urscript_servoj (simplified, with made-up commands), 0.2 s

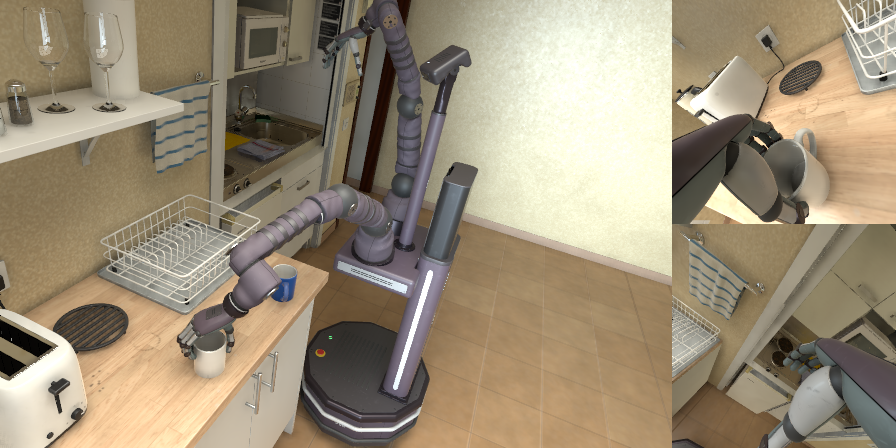R joints -82 27 -22 32 -35 115 38, 338 19 634, 0 0 -100, 100 0 0, 114, tips 15 -24 137, 21 109 141, 4 109 141, -13 110 136, -28 111 118. L joints 80 33 8 52 21 51 -55, 244 889 72, 0 0 -100, -85 -53 0, 71, tips 15 0 140, 21 -86 141, 4 -85 140, -12 -79 136, -27 -82 121. Torso joints 529. Camera -257 1586 933, 28 -83 -48, -91 -39 15
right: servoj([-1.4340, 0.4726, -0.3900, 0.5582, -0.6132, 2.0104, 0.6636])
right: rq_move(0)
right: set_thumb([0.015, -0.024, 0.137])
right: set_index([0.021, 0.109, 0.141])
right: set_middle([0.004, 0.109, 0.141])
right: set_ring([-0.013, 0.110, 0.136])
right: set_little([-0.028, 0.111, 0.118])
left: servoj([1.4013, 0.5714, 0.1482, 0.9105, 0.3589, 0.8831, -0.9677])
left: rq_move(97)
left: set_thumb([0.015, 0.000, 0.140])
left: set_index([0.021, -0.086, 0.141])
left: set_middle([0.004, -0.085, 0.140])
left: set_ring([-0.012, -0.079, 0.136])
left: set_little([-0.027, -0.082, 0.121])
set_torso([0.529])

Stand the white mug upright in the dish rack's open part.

right: servoj([-1.4357, 0.4698, -0.3910, 0.5628, -0.6132, 2.0087, 0.6648])
left: servoj([1.3935, 0.5539, 0.1456, 0.8924, 0.3483, 0.9157, -0.9481])
left: rq_move(130)
left: set_thumb([0.016, -0.026, 0.138])
left: set_index([0.020, -0.069, 0.139])
left: set_middle([0.004, -0.075, 0.138])
